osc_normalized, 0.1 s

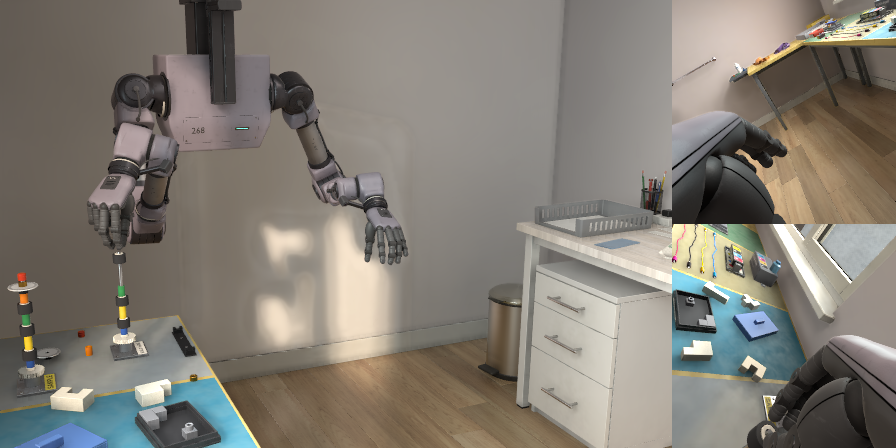R 509 -351 1002, 4 -3 -100, 79 -61 5, 9, tips 15 34 125, 21 58 126, 5 59 125, -11 40 66, -27 37 59. L 402 307 861, 21 -17 -96, -97 4 -22, 96, tips 15 12 123, 26 -105 124, 5 -106 125, -16 -106 122, -40 -102 103. Base. Camera 2037 -574 1379, -88 41 -22, 42 91 0

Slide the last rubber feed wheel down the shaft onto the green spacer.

[0.001, 0.004, -0.005, 0.000, -0.001, -0.050, 0.95, -0.006, -0.058, 0.018, 0.005, 0.028, 0.011, 0.000, 0.023, 0.011, 0.000, 0.006, 0.013, 0.000, -0.006, 0.013, 0.000, 0.000, 0.000, 0.000, 0.000, 0.000, -1.00, 0.000, 0.000, 0.000, 0.000, 0.000, 0.000, 0.000, 0.000, 0.000, 0.000, 0.000, 0.000, 0.000, 0.000, 0.000, 0.000, 0.000, 0.000]
